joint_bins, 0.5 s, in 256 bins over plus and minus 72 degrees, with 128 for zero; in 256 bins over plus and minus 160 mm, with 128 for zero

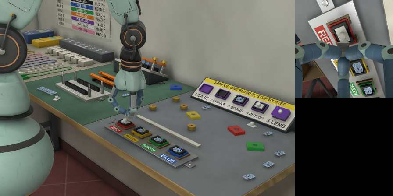R joints 21 17 135 20 24 14, 287 -96 854, -3 10 -99, 60 -80 -10, 6, tips 0 -12 133, 9 5 132, -9 5 133. Torso joints 253. Base. Camera -369 -965 1327, 60 71 -36, 76 -65 0

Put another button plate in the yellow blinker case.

143 134 120 132 131 71 0 128 128 128 128 128 128 128 128 128 128 128 128 128
